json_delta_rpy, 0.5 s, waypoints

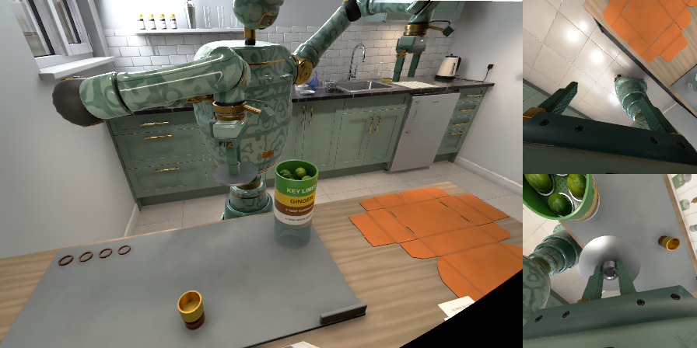R 357 -289 1094, 0 0 -100, 66 -75 0, 25. L 424 392 1232, 0 0 -100, 0 -100 0, 110. Base. Camera 781 -557 1366, -66 55 -51, 64 77 -2

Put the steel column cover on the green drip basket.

{"right": {"position": {"x": 49.9, "y": 99.6, "z": 26.6}, "rotation": {"roll": 0.4, "pitch": -0.4, "yaw": 7.8}, "grip": 0.13}, "left": {"position": {"x": -0.3, "y": 0.0, "z": 0.3}, "rotation": {"roll": -0.1, "pitch": 0.0, "yaw": 0.0}}, "base": {"forward": 0.1, "left": 0.1, "turn_left": 0.0}}
